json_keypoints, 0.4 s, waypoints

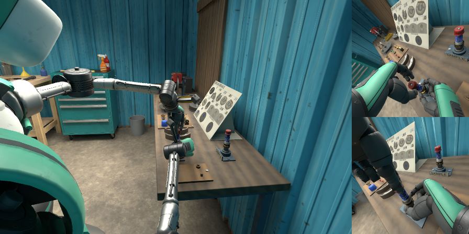R 639 153 58, 22 82 -53, 97 -25 0, 14, tips 15 27 124, 15 67 125, 6 45 63, -10 43 56, -22 42 50. L 642 157 135, 0 -1 -100, -84 -54 0, 30, tips 15 -24 124, 24 -69 125, 6 -70 125, -10 -40 65, -21 -39 59. Camera 124 -395 475, 63 69 -35, 74 -67 2
{"right": {"points": [613.4, 54.4, 121.0, 622.9, 157.4, 57.8, 655.5, 148.8, 57.8], "thumb": [15.0, 27.1, 123.6], "index": [15.5, 66.6, 124.7], "middle": [6.3, 44.9, 62.9], "ring": [-9.9, 43.0, 55.8], "little": [-21.9, 42.0, 50.4]}, "left": {"points": [642.0, 157.6, 254.9, 620.9, 143.6, 134.9, 663.0, 170.3, 134.8], "thumb": [15.4, -24.2, 124.2], "index": [23.7, -68.7, 125.1], "middle": [6.1, -69.5, 125.2], "ring": [-9.9, -39.8, 65.3], "little": [-21.1, -38.8, 59.3]}}

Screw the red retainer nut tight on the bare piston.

{"right": {"points": [613.4, 54.2, 120.7, 629.5, 155.5, 57.6, 648.9, 150.4, 57.6], "thumb": [17.4, 48.1, 117.8], "index": [18.9, 46.2, 118.7], "middle": [6.3, 45.0, 62.8], "ring": [-10.2, 42.4, 56.2], "little": [-21.4, 41.5, 50.7]}, "left": {"points": [642.3, 156.2, 253.0, 633.7, 131.7, 133.1, 649.2, 179.5, 132.8], "thumb": [15.5, -24.4, 124.2], "index": [23.7, -68.8, 125.1], "middle": [6.1, -69.6, 125.2], "ring": [-10.0, -39.8, 66.1], "little": [-20.7, -38.8, 59.4]}}
